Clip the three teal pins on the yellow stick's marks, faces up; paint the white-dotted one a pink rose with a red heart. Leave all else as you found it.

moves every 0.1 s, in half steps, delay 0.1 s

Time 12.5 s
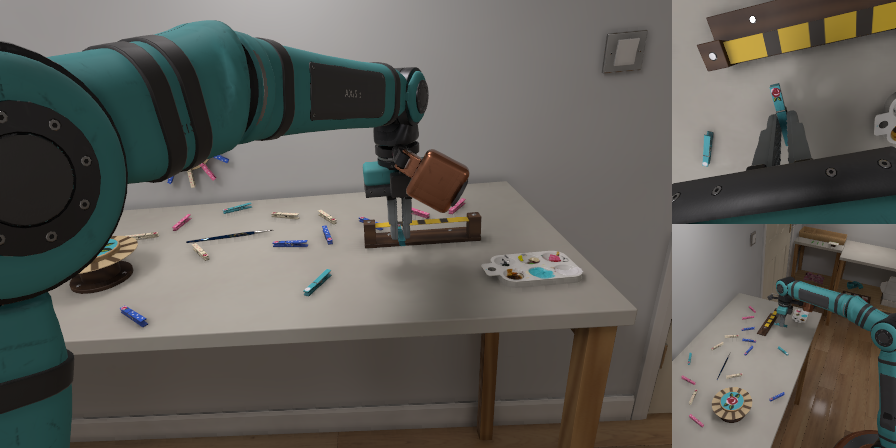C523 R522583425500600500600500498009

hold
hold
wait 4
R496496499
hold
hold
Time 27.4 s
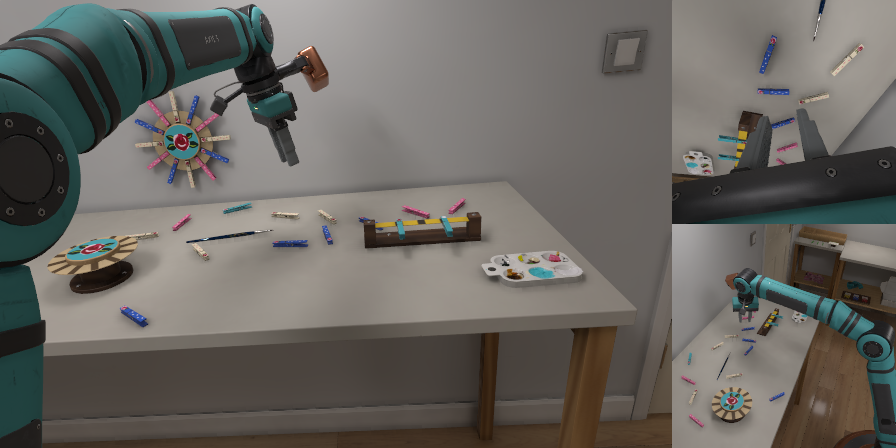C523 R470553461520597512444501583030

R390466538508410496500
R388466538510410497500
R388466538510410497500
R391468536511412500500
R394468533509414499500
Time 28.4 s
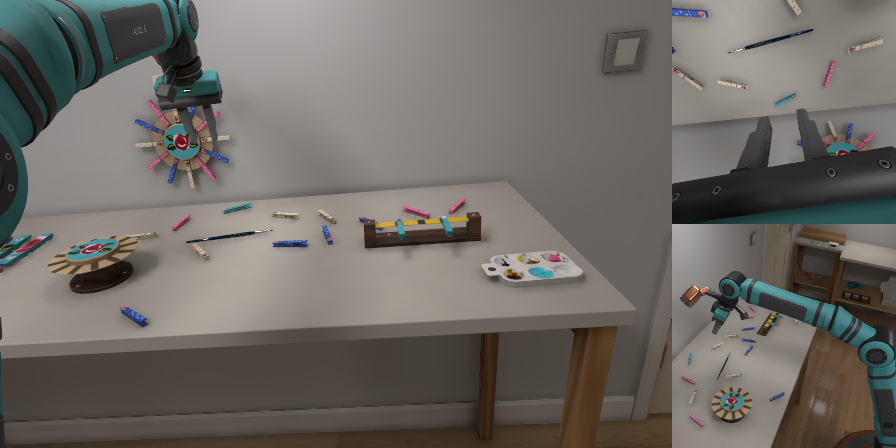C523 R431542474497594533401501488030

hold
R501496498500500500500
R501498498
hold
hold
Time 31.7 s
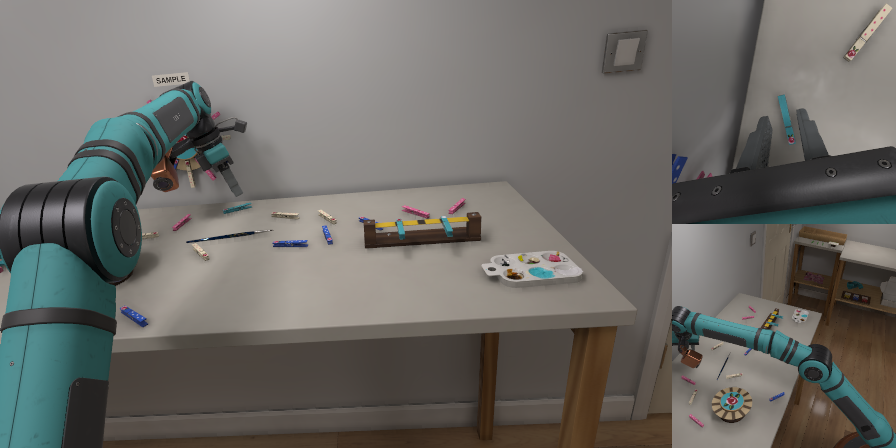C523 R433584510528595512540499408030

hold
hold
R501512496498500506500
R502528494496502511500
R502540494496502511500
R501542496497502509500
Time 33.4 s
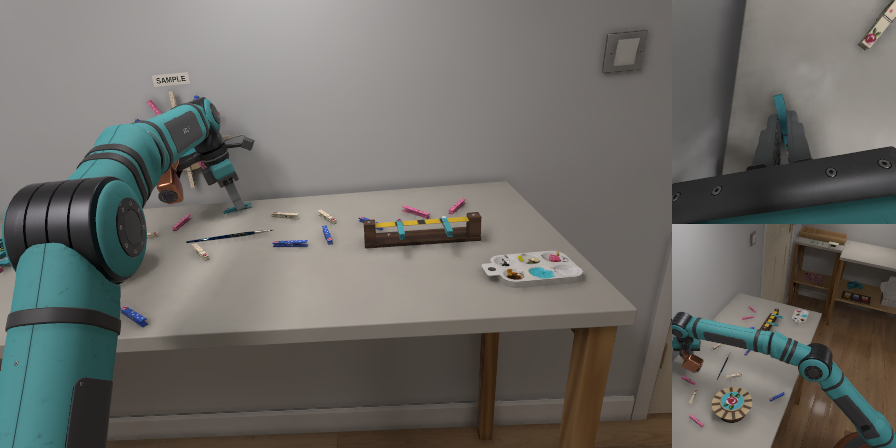C523 R433594510522597510539500408009

hold
R503478486
R505460474500502500500
R518438451500510500500
R536430432500520500500
R562444418500534500500
R586460412500546500500
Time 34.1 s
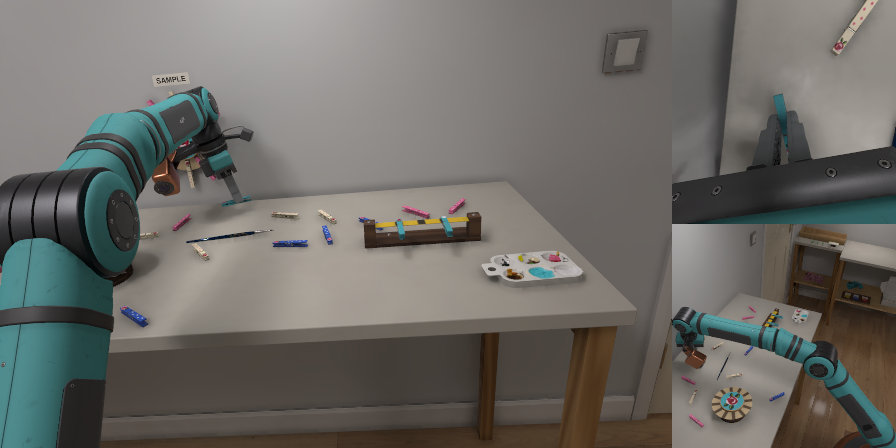C523 R436585502523597508533500405009

R604478410500556500500
R611488409500562500500
R614488404500566500500
R615488402500566500500
R615488402498566499500
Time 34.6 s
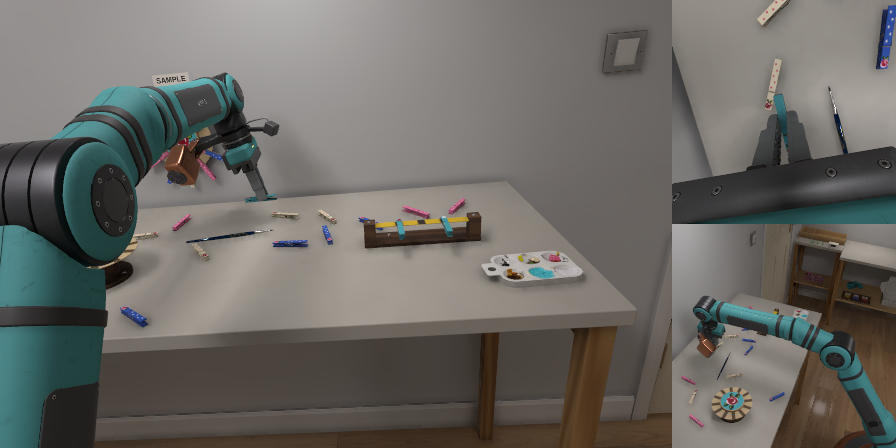C523 R458581484524597499491501400009

R614488404498566499500
R614488404500566500500
R614488404500564500500
R614488404500564500500
R614488406500564500500
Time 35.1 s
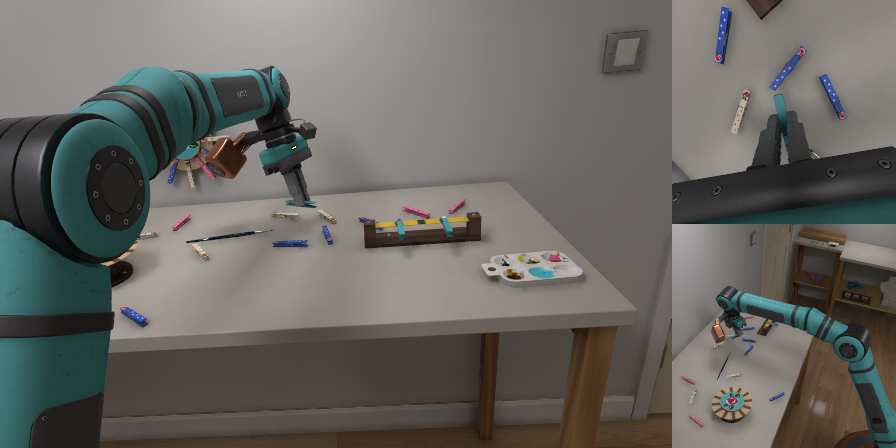C523 R480579466521597488450500413009

R612490405500566500500
R612488405500566500500
R612488405500566500500
R613488407500564500500
R611488407500564500500
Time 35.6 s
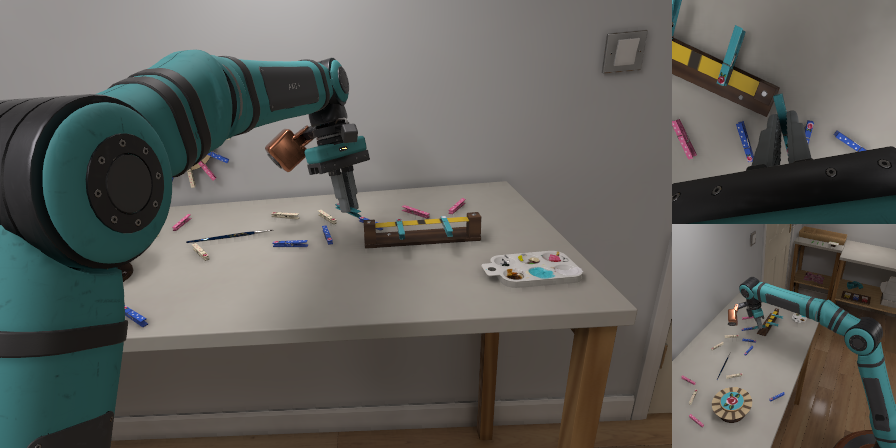C523 R506577445512597480413500451009

R609488408498562499500
R600492415499558497500
R588496430499552497500
R571512452501542498500
R558528475500532500500
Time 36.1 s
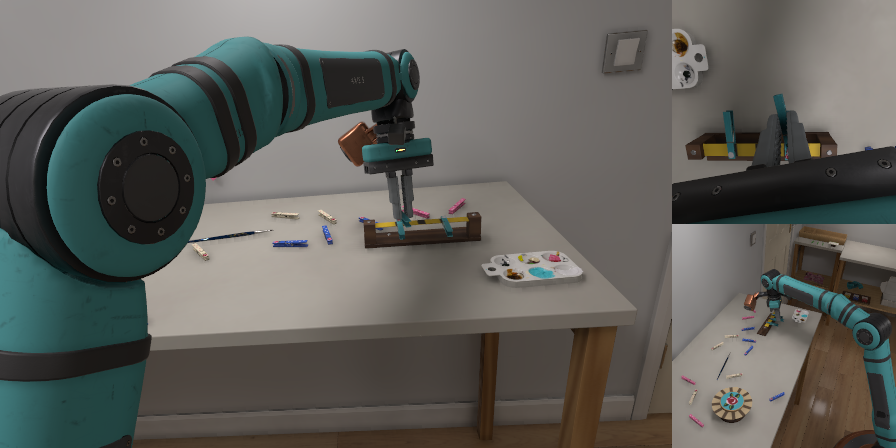C523 R528576427502597476400500492009

R537542499500520500500
R519544513500512500500
R505530515
hold
hold
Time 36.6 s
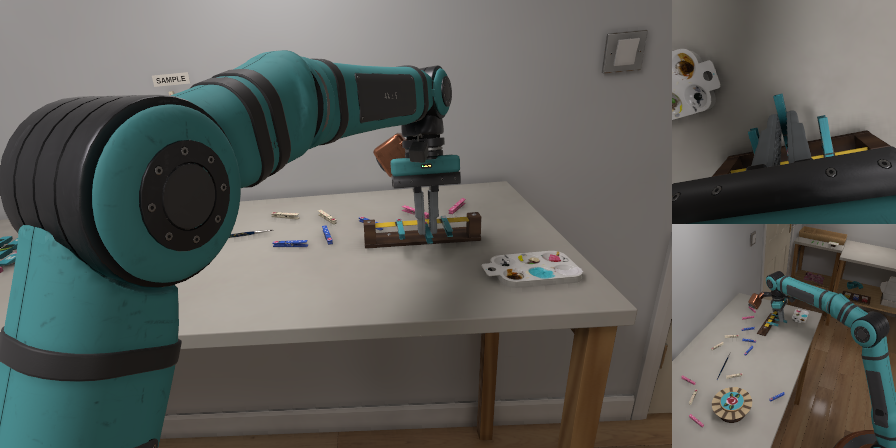C523 R534584427499597476400500505009

hold
hold
hold
R496498500
R495498502
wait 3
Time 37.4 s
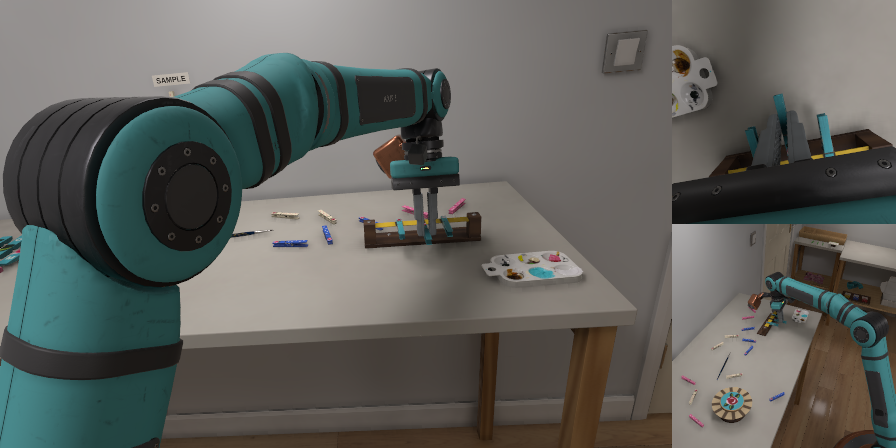C523 R534584428499597476400500505009

R499498504
R498500510498500499500
R499500515
R497500514
R497498509
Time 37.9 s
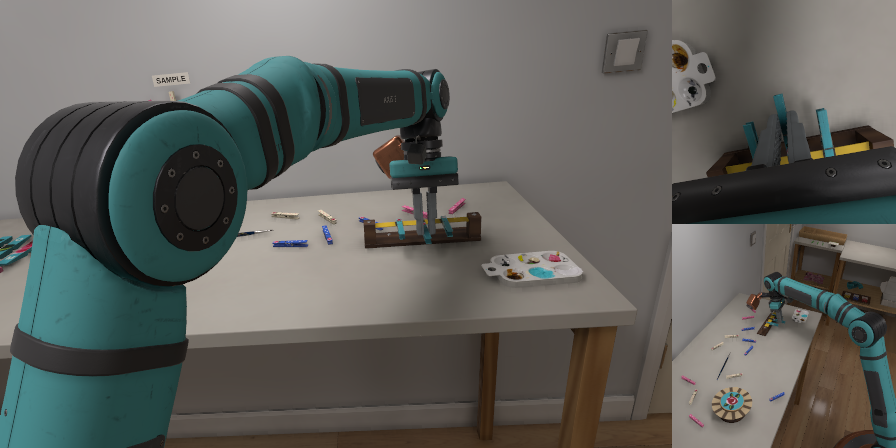C523 R534585430499597475400500505009

R497496503
hold
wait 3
R498498510
R499498521
R500500530
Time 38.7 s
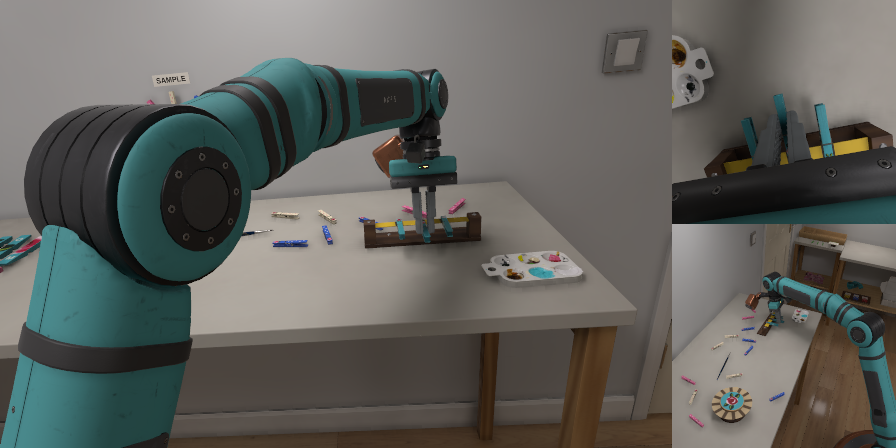C523 R534584431499597475400500505009

R501500537
R500500530
hold
hold
R497498501
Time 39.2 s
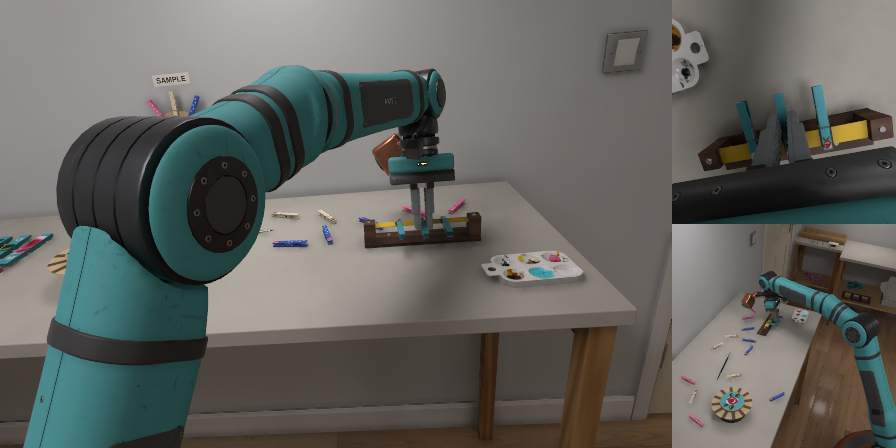C523 R534585436499597475400500505009

hold
hold
R498498499503498499521
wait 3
R497498501500500500500
hold
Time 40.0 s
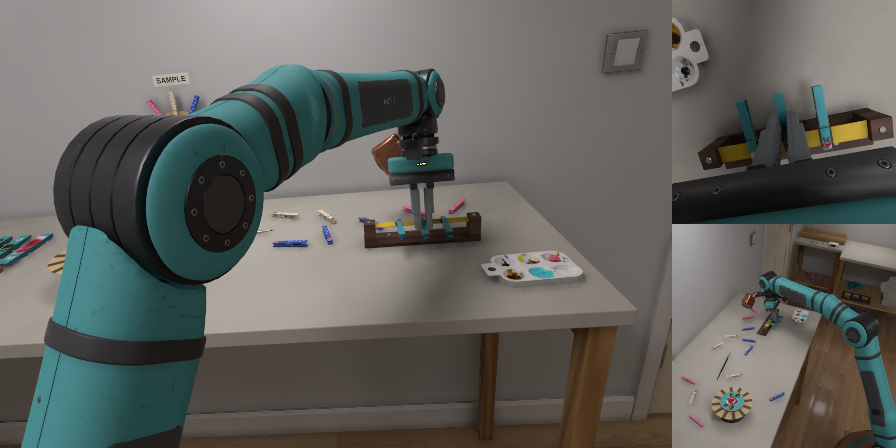C523 R534585436500597476400501504017

hold
hold
R498486499
R497468501
R488448508502494501500
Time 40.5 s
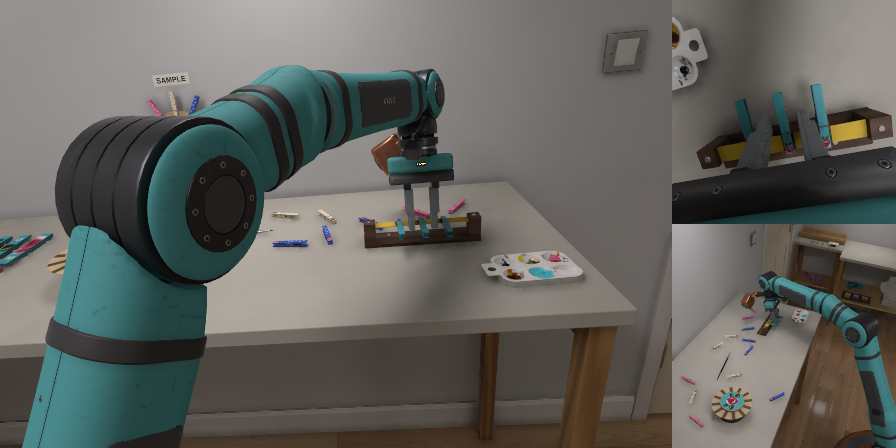C523 R534584437500597475400501504030

R474434518502486501500
R452442525504474500500
R431464530506462500500
R410488535508450501500
R394504538508442501500
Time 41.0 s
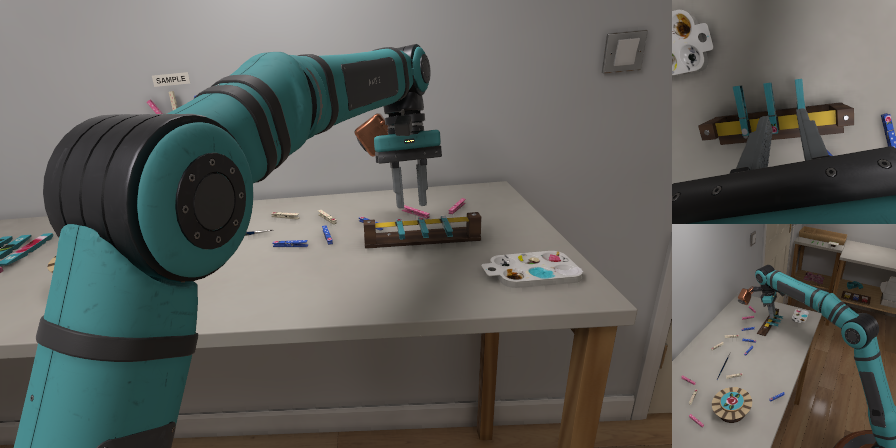C523 R528575441502597478400501492030

R382512544508434503500
R375516545509432503500
R373514545509430505500
R373514545508430507500
R373514545508430507500
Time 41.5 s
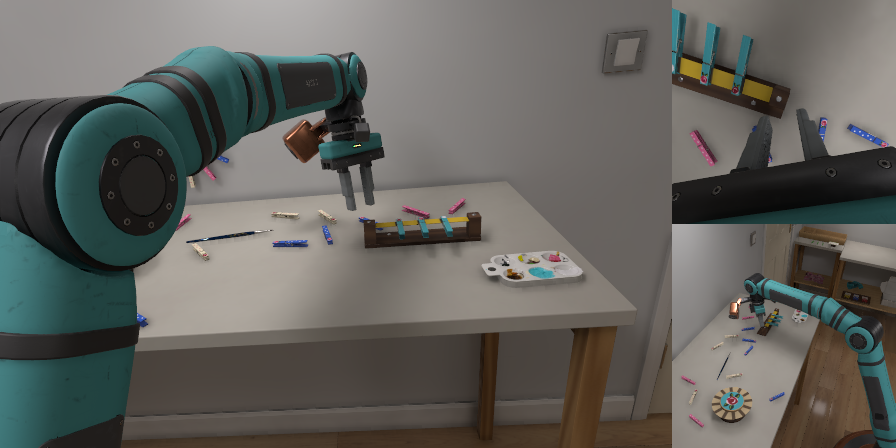C523 R504577449509599486415501448030

R373514545507432509500
R371516544507432509500
R371516544507432511500
R371516542505430510500
R371514542505430510500
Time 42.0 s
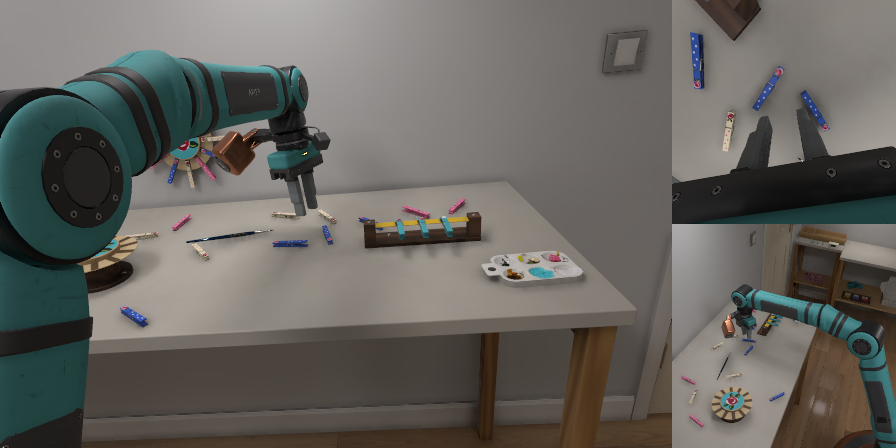C523 R474581460508600496456500410030

R376514542503432510500
R378512540502436511500
R396512534500444511500
R421508524499458508500
R450504514500474504500
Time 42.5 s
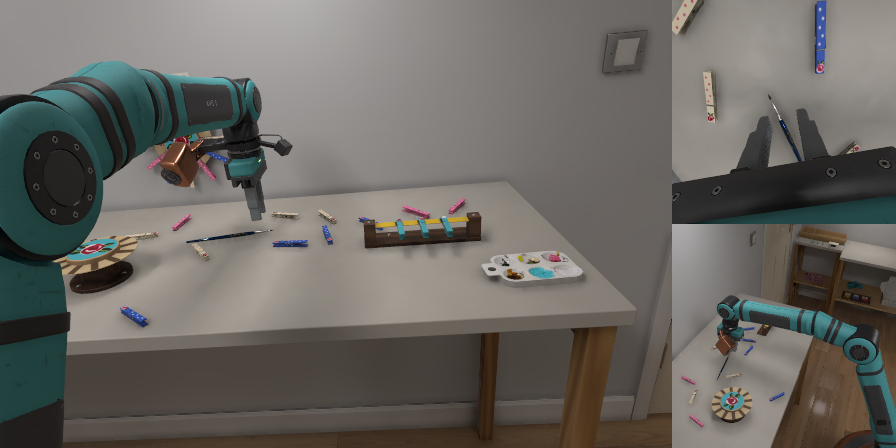C523 R449584469502600500502500400030

hold
hold
hold
hold
hold
R501496498500498500500
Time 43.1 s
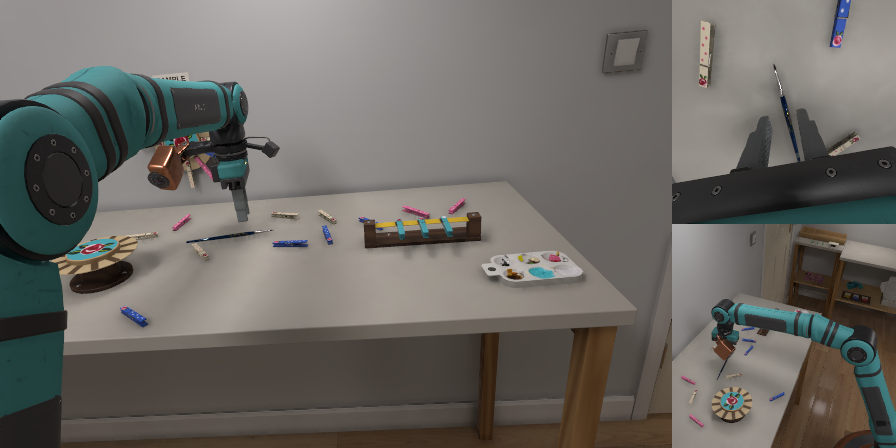C523 R444585470500600500509500400030

R503496497
hold
hold
hold
hold
R501520496
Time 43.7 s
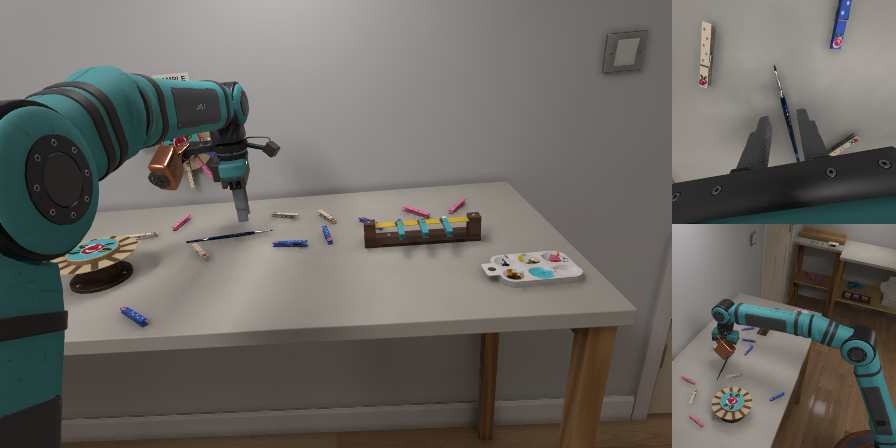C523 R445585470501600500510500401030

R504540495
R504554495
R503550497
R501532496
hold
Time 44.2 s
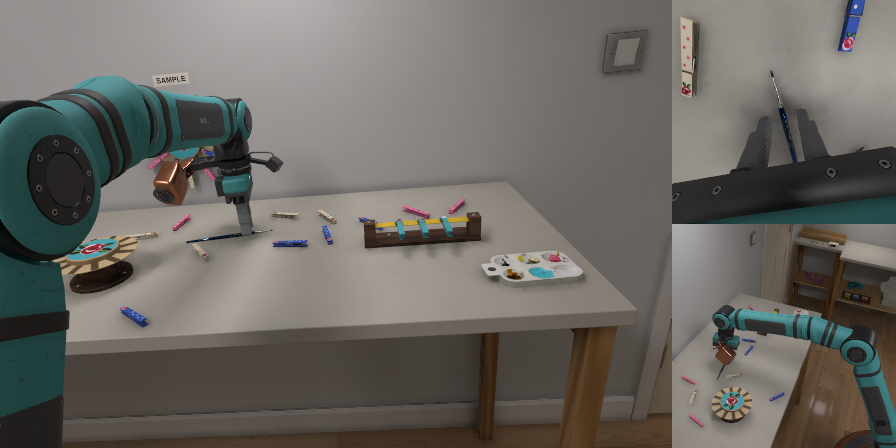C523 R445593470501600500510500401030

hold
hold
R501496498500502500470
hold
hold
hold
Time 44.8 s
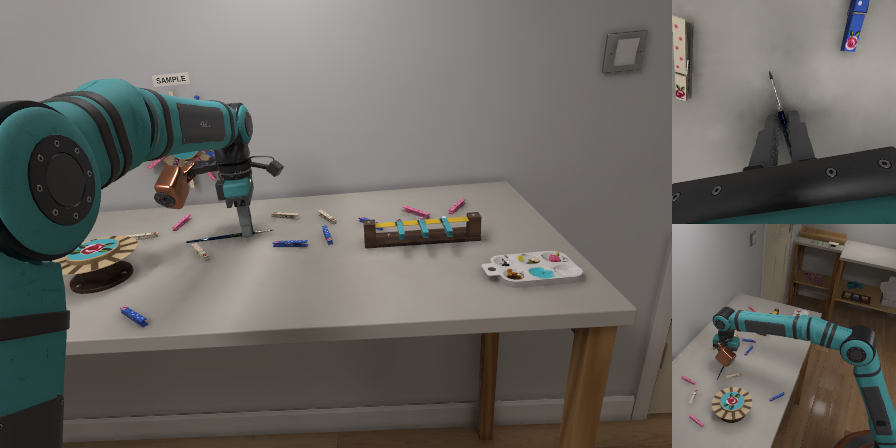C523 R445595469501600500509500400007

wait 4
R501478496
R504454495
R519422490500502504500
R539406482499506508500
R567416469499512515500
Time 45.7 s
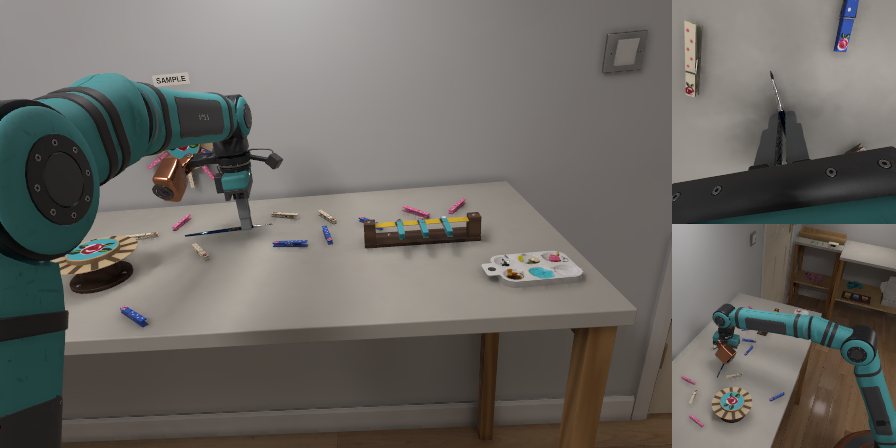C523 R447587469500600500509500400006

R589440460500516517500
R612466450501520522500
R629478445502522524500
R637484440501524526500
R640486439503524527500
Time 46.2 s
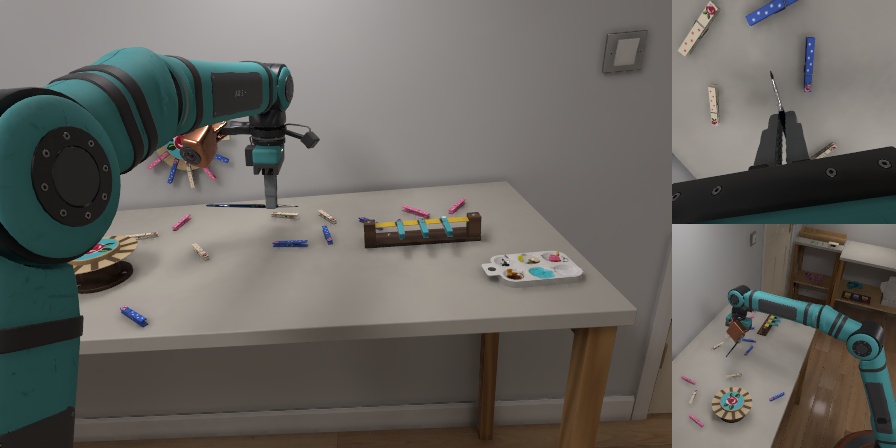C523 R467577460485599501496501400006

R640486439503524527500
R641486441503524527500
R640486443505524527500
R640486443505526527500
R640486443507526526500
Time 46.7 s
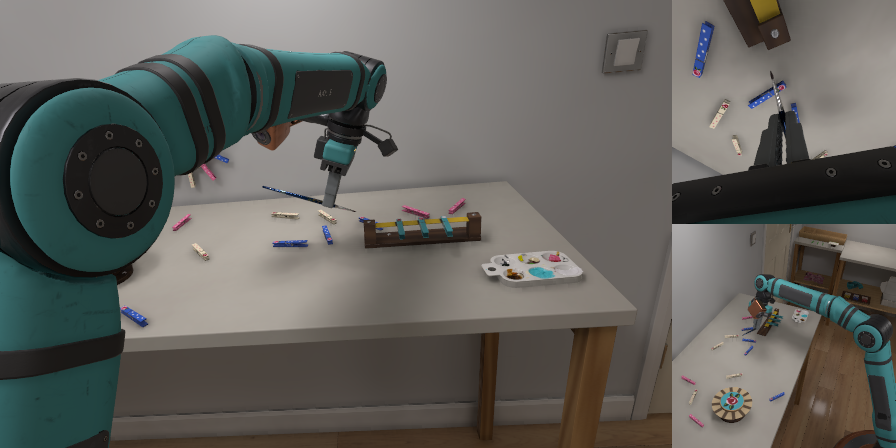C523 R494574449468594507480500402006

R639484442508526524500
R639486442508524524500
R640484445510524525500
R640486445510524525500
R642484446513524524500
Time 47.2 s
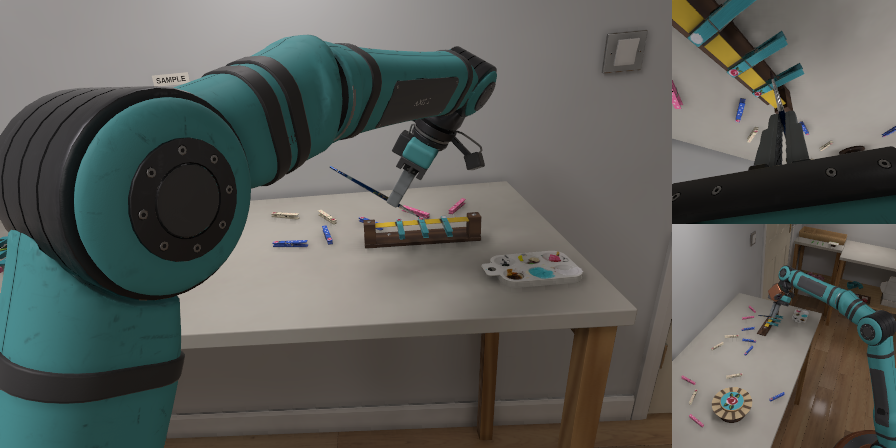C523 R524572438452586519463500407006

R640484443513524524500
R640484445513524522500
R640484445513526522500
R639484447516524521500
R631486450516524521500
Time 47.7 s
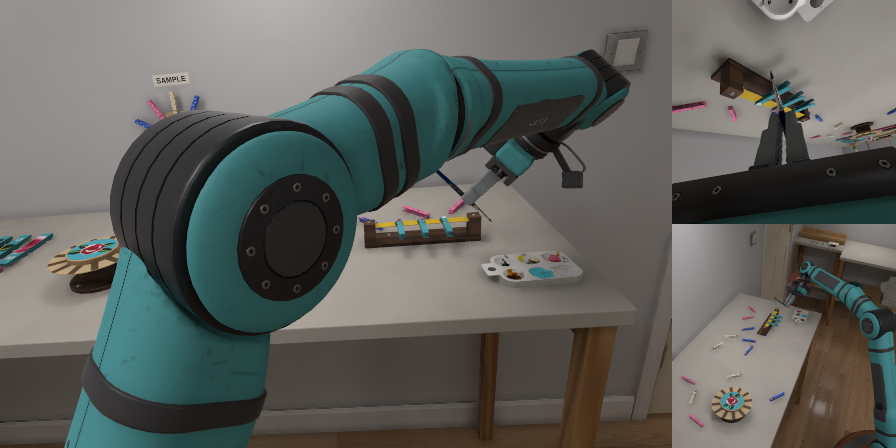C523 R554569427443574536447500415006

R618492456515520518500
R596514465512518515500
R574536472509514510500
R546552481
R523552489503504503500
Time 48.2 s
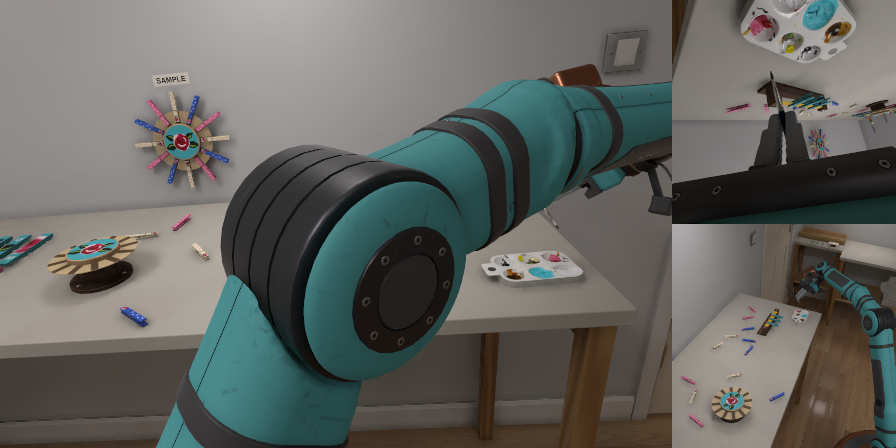C523 R578570418440562551435500424006

R506536496
hold
hold
hold
hold
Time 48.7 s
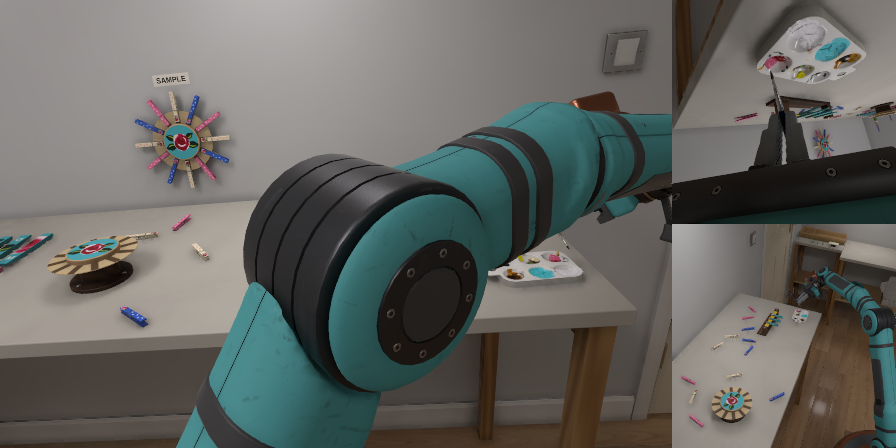C523 R582577417440560553434500425006

hold
hold
R496498500
R494496500
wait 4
R488506508
